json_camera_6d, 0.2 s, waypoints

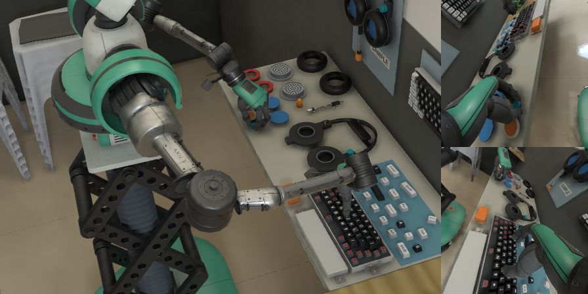R 297 123 1580, 8 74 67, 5 -68 73, 64, tips 15 7 125, 24 86 126, 7 86 126, -10 40 66, -22 39 59. L 97 -68 1923, 9 74 66, -84 -31 46, 13, tips 15 -31 125, 24 -59 126, 6 -61 126, -10 -40 66, -21 -40 59. Base. Camera 1249, -9 -74 -66
{"right": {"position": [0.297, 0.123, 1.580], "rotation": [-0.996, 0.023, 0.088, 0.050, -0.676, 0.735], "gripper": 0.064, "thumb": [0.015, 0.007, 0.125], "index": [0.024, 0.086, 0.126], "middle": [0.007, 0.086, 0.126], "ring": [-0.010, 0.040, 0.066], "little": [-0.022, 0.039, 0.059]}, "left": {"position": [0.097, -0.068, 1.923], "rotation": [-0.542, 0.598, -0.591, -0.835, -0.305, 0.457], "gripper": 0.013, "thumb": [0.015, -0.031, 0.125], "index": [0.024, -0.059, 0.126], "middle": [0.006, -0.061, 0.126], "ring": [-0.010, -0.040, 0.066], "little": [-0.021, -0.040, 0.059]}, "base": [0.000, 0.000, 0.000]}

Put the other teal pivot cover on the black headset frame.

{"right": {"position": [0.297, 0.123, 1.580], "rotation": [-0.996, 0.023, 0.088, 0.050, -0.676, 0.735], "gripper": 0.064, "thumb": [0.015, 0.007, 0.125], "index": [0.024, 0.086, 0.126], "middle": [0.007, 0.086, 0.126], "ring": [-0.010, 0.040, 0.066], "little": [-0.021, 0.039, 0.059]}, "left": {"position": [0.097, -0.068, 1.923], "rotation": [-0.542, 0.598, -0.590, -0.835, -0.305, 0.458], "gripper": 0.000, "thumb": [0.016, -0.040, 0.123], "index": [0.023, -0.058, 0.125], "middle": [0.006, -0.057, 0.125], "ring": [-0.010, -0.040, 0.063], "little": [-0.022, -0.040, 0.057]}, "base": [0.000, 0.000, 0.000]}
